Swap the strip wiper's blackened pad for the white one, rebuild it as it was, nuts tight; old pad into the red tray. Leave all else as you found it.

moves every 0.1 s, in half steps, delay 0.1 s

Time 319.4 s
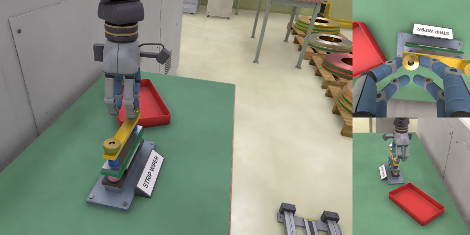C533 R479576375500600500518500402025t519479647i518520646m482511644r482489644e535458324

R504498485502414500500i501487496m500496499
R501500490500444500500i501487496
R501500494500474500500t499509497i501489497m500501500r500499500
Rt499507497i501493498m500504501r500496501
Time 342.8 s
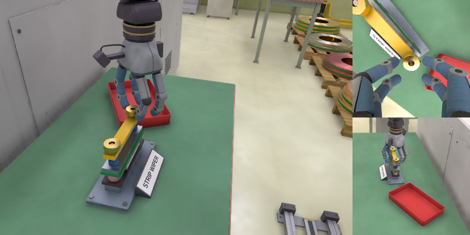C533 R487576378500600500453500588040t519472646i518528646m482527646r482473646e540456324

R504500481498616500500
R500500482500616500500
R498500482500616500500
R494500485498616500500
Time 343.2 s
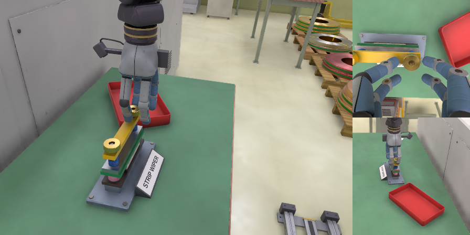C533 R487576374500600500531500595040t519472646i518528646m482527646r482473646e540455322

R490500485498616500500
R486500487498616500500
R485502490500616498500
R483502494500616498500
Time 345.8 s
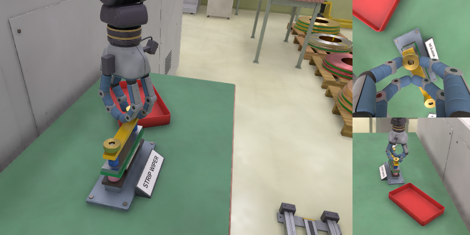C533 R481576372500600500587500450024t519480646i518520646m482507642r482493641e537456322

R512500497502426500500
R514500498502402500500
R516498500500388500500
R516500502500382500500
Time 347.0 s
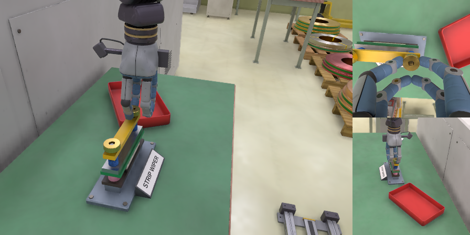C533 R487576376500600500488500599024t520480646i518520646m482507642r482493642e540456323

R494500515502380500500t499510497i501483495m500499500
R489500513502380500500i501483494
R487500512500380500500i502484495
R483500506500380500500i502484495r500501500
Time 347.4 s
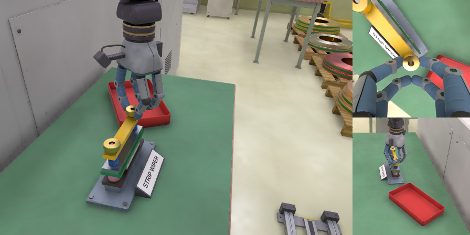C533 R486576379500600500419500558024t519480646i518520646m482507642r482493642e538457325

R483500506502380500500t499509497i502486495m500500499r500499500
R482500502502382500500t499507498i502489497m500503501r500496502
R482498500502382500500i502490496
R482498498502380502500i502490497
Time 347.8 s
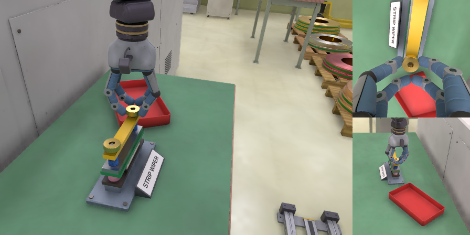C533 R482576380500600500402500480024t520479647i518519646m482508642r482491643e536458326

R485500492500380502500i502490497r500499500
R487500489500382500500i503491497
R490500485502382500500i503490497m500501500
R490500485502380502500i503490497r500499500
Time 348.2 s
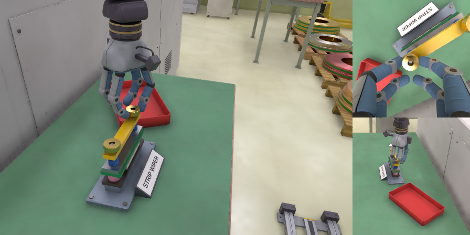C533 R480576378500600500448500414024t519479647i518520646m482510643r482490643e535458325

R496500482502380502500t499508497i503490497r500501500
R500500482500382500500t499509497i503489496m500499500
R502500484500394500500t499510496i503487495m500498499r500502499
R503500488500414500500i503487495m500497499r500502499
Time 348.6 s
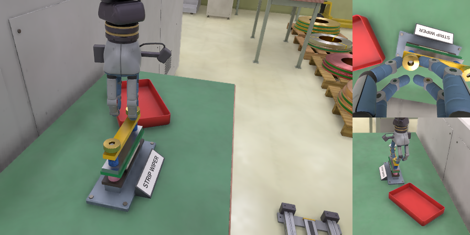C533 R479576375500600500528500404025t519479647i518520647m482510643r482490643e536457323

R505500491502444500500i503487495
R501500494500474500500t499511496i503485495m500497499r500503499
Rt499512496i503484495m500497499r500504499
Ri503484495m500497499
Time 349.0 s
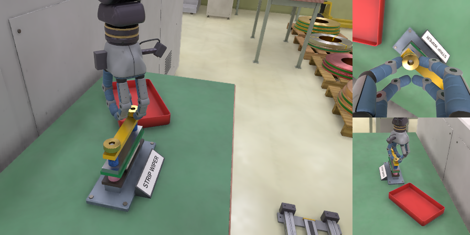C533 R480576373500600500558500419024t519479646i518519646m482507642r482492642e536457322

Ri503484495
R500500500500504500500t500506498i502492497m500499499r500501499
R498500502500508500500t501500500i500500499m500501500r500499500
R498500502500520500500t500499500i500501500
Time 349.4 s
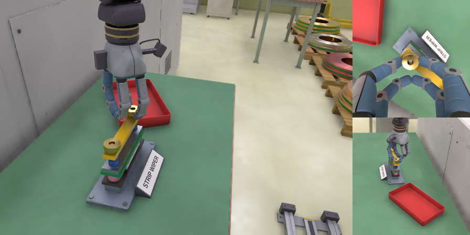C533 R480576373500600500556500417025t519479647i518520646m482507642r482493642e536457322

R496500504500534500500i500501500m500501500r500498500
R497500508500560500500t499499500m500501500
R498500514500590500500i500501500m500502500r500498500
R500500516500610500500t500495500i500505500m500506501r500494501
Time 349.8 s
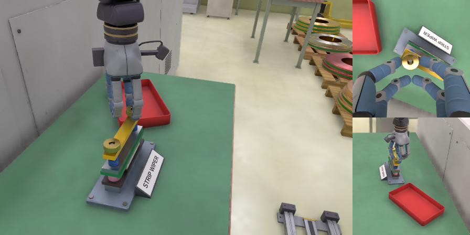C533 R479576375500600500519500402029t518477647i518521646m482509642r482491642e535457323

R500500518498616500500t500492500i500508500m500515503r500485503
R504500518498618500500t500494500i500506500m500516504r500484504
R508500517498620500500t500498500m500513503r500487503
R512500513500620498500t500502500m500508502r500493502
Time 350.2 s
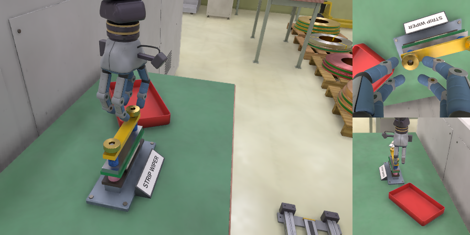C533 R480576378500600500440500420042t518470647i518528647m482524646r482476646e536458325

R513500511498618498500r500496501
R517500508498618500500
R519500506500618500500
R518500500500618500500m500501500
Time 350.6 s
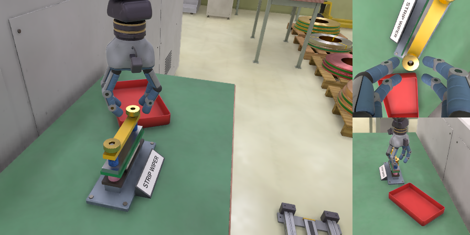C533 R482576380500600500402500480040t518472647i518528647m482527647r482473647e536458326

R518502496500618500500
R517500494498620500500
R515500492498620500500
R511500489498618500500
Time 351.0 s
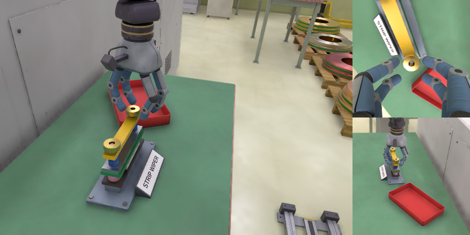C533 R486576379500600500426500567040t518472647i518528647m482528647r482473647e539456325

R508500485500618498500
R506500485500594498500
R503500492500550500500
hold
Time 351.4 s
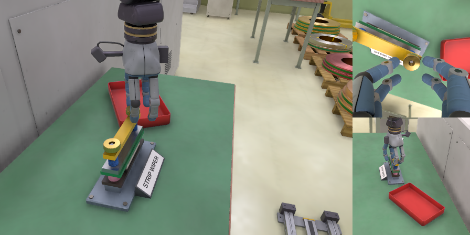C533 R488576377500600500479500598040t518472647i518528647m482528647r482473647e540455323

hold
hold
Rt500504500i500497500m500497500r500504500
Rt500506500i500493500m500495500r500505500
Rr500505500
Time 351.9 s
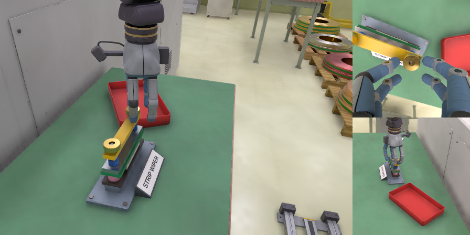C533 R488576377500600500479500598037t518474647i518527647m482527647r482474647e540455323

Rt500506500m500495500r500505500
Rt500505500i500495500m500495500r500505500
Ri500501500m500495500
Rt500504498i500494498m500495498r500505498
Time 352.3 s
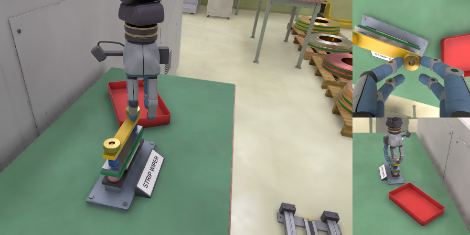C533 R488576377500600500479500598027t518480647i518523647m482520647r482480647e540455323

Rt500508496i500487495m500491496r500510496
Rt500511496i500482494m500488495r500513495
Rt500511496m500489496r500511496
R500498502500494500500t500512496i500482494m500492498r500508497
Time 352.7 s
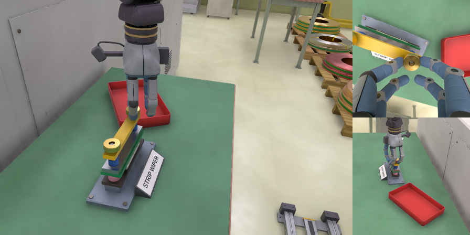C533 R488576377500600500479500598024t518481646i518521646m482511643r482490643e540455323

R500498502500486500500
R498500504500470500500i500483495m500499500r500502500
R497500508500450500500t500511496i500485495r500501500
R495498511500426500500t500509497i500486496m500502501r500499501
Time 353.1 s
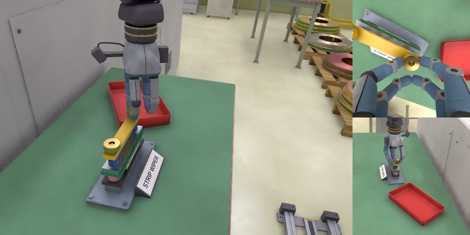C533 R487576377500600500460500592024t519481646i518521646m482507642r482493642e540456324

R493498513500408500500t499508497i500488496m500503501r500498501
R491500513502396500500t499507498i500490497m500504501r500496501
R485500510502392502500m500504501r500496501
R485500506500392502500
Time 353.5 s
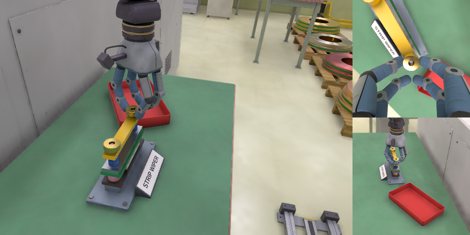C533 R486576379500600500416500554024t519481647i518521646m482510643r482491643e539457325

R485500506500392500500t499509497i501489497m500499500r500501500
R484500502502392500500i501488496r500502499
R482500500502392500500t499510497i501488496m500497499r500503499
R484500498502392502500i501489497m500499500r500501500
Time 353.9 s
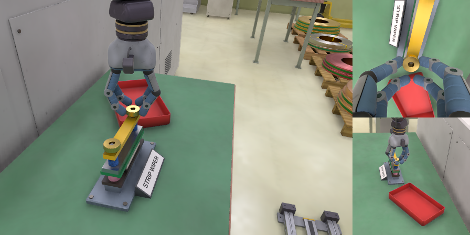C533 R482576380500600500404500473024t519480647i518520646m482510643r482491643e537458326

R485500492500392500500t499508497i501490497m500501500r500499500
R485498492502392502500i501491497r500498501
R486500487500392500500i501491497m500503501r500497501
R492498485500392502500i501491498
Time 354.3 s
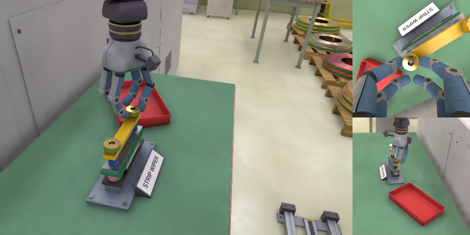C533 R480576378500600500448500415024t519480647i518520646m482511643r482490643e535458325

R492500485500392502500t499510497i501490497m500499500r500501500
R498500482502392500500t500512496i501488496m500496498r500504498
R498500482502392500500i501486495m500495498
R500500484502402500500t499511496i501487496m500497499
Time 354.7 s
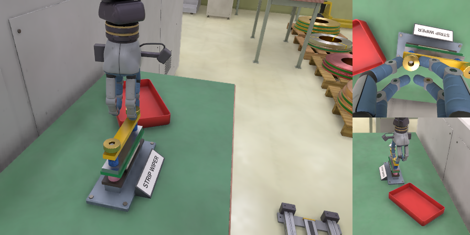C533 R479576375500600500521500402024t519480647i518520646m482509642r482492642e535458323

R505500487500420500500i501488496m500500501r500501500
R503500492500446500500t499510497i502489497r500499501
R501500494500474500500i502489497m500502501r500498501
Rt499509497i502490497m500502500r500497501
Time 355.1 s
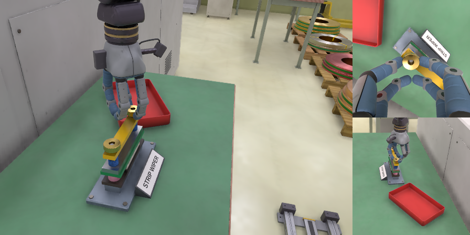C533 R480576373500600500558500418024t519480647i518520646m482509643r482492643e536457322

Rt499508497i502492497m500503500r500497501
Rt499508498i502493498m500503501r500497501
R500500500498504500500t500504499i501497499m500501501r500499501
R498500500498508500500t501500500i500499500m500498500r500502499
R498500502500520500500i500501500m500498499r500501499
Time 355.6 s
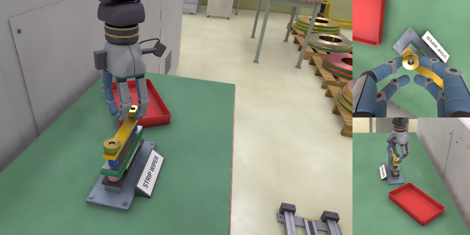C533 R480576373500600500557500418025t519479647i518520647m482512644r482489644e536457322

R498500504500536500500t500499500m500500499
R497500508500560500500i500501500m500501500r500499500
R498500514500588500500t500499500i500501500m500502501r500498501
R498500516500608500500t500496500i500505500m500506501r500494501
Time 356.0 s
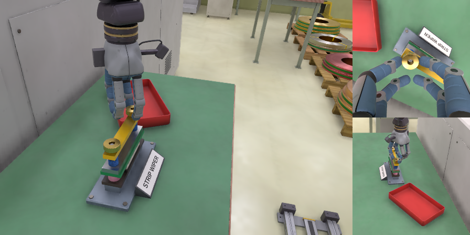C533 R479576374500600500528500404029t519477647i518522647m482511643r482490643e535457323

R502500518498614500500t500492499i500507500m500513502r500486502
R504500516498616500500t499494499i500506500m500514502r500486502
R508500515498616500500t499498499i500503500m500511502r500488502
R512502513500616500500
